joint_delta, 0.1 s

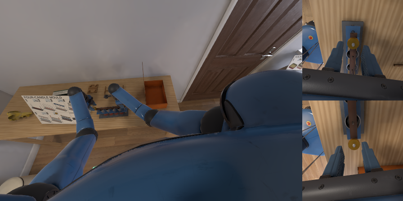R joints -30 30 67 1 -97 130, 544 58 981, 0 2 -100, 99 -16 0, 38. L joints 8 30 67 1 -97 -123, 612 287 980, 1 -2 -100, 91 -42 2, 38. Torso joints 830. Base. Camera 93 -24 1739, 46 -18 -87, -37 -93 0

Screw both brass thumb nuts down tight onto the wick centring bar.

R511450621528467506500 L515451617536462507500 B500500500
